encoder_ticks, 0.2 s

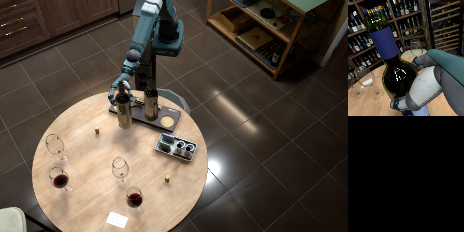R joints 105 22 102 -9 69, -80 -677 248, 38 -76 -53, -89 -45 0, 63, tips 13 9 124, 20 86 125, 3 88 125. Torso joints 677. Base. Camera 229 -1587 1451, -3 58 -81, 99 12 4
3240,2295,3209,1944,2838,63,13,9,124,20,86,125,3,88,125,677,0,0,2048

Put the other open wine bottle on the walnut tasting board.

3241,2209,3330,1911,2837,49,20,41,118,21,66,123,4,75,123,677,0,0,2048
